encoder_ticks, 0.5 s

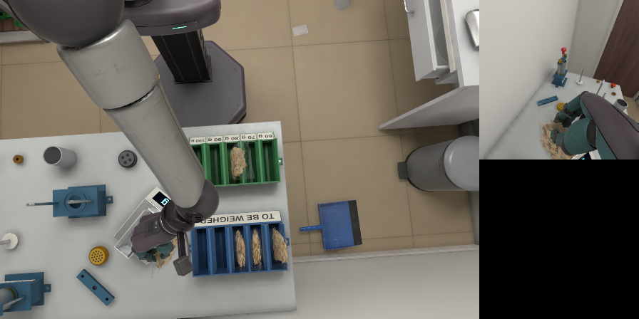R joints -10 49 6 93 104 -49 -9, 647 10 309, 50 1 -87, 2 -100 0, 1, tips 15 40 123, 21 57 125, 4 56 125, -13 52 121, -28 54 109. Torso joints 860. Base. Camera 522 196 1037, -10 1 -99, 6 100 0
1937,2605,2121,3104,3236,1490,1944,1,15,40,123,21,57,125,4,56,125,-13,52,121,-28,54,109,860,0,0,2048

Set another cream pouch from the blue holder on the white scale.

2011,2589,2077,3144,3295,1479,1982,0,16,44,122,20,54,124,5,55,124,-13,52,122,-28,54,109,859,0,0,2048
